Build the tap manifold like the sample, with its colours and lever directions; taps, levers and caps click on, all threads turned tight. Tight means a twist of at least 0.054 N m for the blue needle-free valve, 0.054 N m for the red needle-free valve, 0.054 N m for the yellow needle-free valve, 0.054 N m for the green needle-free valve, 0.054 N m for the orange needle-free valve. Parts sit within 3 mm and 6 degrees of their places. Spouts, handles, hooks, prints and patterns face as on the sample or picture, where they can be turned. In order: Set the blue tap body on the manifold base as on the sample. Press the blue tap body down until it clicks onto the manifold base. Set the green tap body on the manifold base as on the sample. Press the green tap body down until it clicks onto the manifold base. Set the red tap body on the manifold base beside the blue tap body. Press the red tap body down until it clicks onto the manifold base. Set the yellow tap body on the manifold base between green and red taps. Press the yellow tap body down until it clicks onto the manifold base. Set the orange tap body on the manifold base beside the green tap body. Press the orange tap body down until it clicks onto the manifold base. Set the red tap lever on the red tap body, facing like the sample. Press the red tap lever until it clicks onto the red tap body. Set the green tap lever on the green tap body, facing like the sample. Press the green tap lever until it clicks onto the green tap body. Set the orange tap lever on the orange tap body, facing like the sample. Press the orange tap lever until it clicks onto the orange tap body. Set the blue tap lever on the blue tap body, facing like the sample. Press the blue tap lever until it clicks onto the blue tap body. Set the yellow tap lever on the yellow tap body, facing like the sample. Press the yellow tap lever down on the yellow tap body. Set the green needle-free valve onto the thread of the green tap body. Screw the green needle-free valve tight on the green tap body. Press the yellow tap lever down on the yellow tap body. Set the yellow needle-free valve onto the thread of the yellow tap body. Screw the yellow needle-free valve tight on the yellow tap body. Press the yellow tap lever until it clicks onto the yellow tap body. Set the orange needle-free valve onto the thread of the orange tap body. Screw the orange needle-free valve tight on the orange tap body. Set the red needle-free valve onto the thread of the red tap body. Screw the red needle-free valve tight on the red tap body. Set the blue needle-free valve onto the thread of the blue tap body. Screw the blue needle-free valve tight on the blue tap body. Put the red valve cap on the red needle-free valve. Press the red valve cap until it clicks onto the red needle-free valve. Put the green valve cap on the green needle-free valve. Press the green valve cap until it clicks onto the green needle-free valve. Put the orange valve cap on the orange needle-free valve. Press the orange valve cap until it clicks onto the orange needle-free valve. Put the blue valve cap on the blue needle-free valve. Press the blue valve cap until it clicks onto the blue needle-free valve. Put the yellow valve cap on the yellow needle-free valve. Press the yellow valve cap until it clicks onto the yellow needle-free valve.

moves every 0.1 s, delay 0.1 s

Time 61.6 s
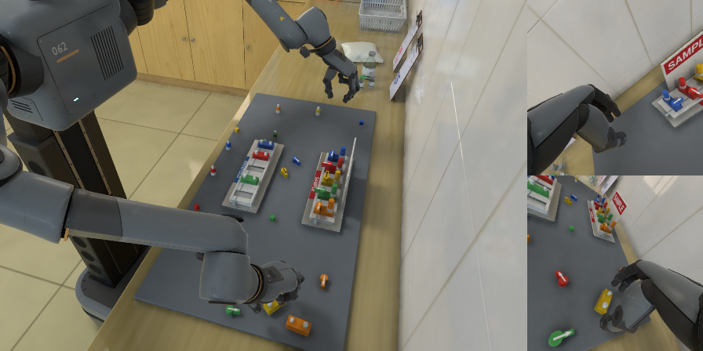C544 R511677340500600500581500559060t517509623i527585625m506585625r487540566e415586328 L563649485500600500405500532029t517476623i526430625m506430625r487460567e470572546

R503510505
R502513505500499501500
R501512501t500503500i500498500m500497500
R500509500t500506500i500496500m500495500
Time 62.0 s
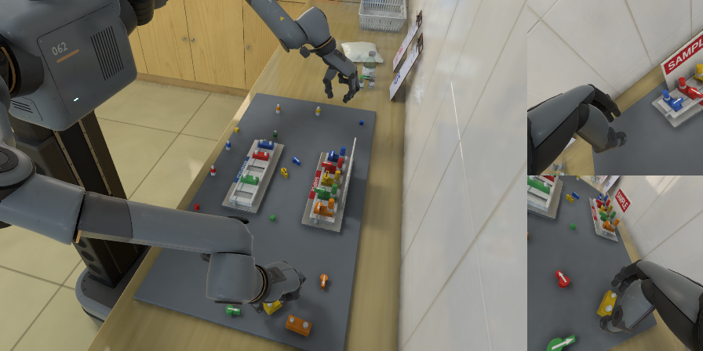C544 R512681342499600500580501560060t517509623i527585625m506585625r487540566e418589330 L563649485500600500405500532029t517476623i526430625m506430625r487460567e470572546

R500506499499500499500i500495500m500495500
Rt500505500i500495500m500495500
R500501501500500500500t500504500i500495500m500495500
Rt500504500i500495500m500495500
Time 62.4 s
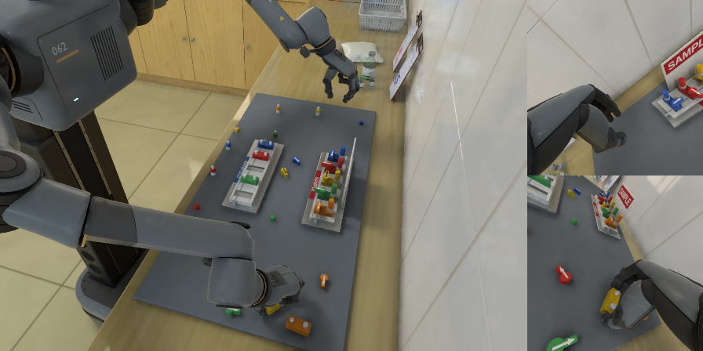C544 R513684342499600499580501560049t517514623i527580625m506580625r487540566e418591330 L562649485500600500405500532029t517476623i526430625m506430625r487460567e470572546

Rt500499500i500495500m500498500
Rt500502500i500499500
R499500500t500506499i500498499m500498499r500501499e495506498
Rt501511499i500497499m500496499r500500497e492512497
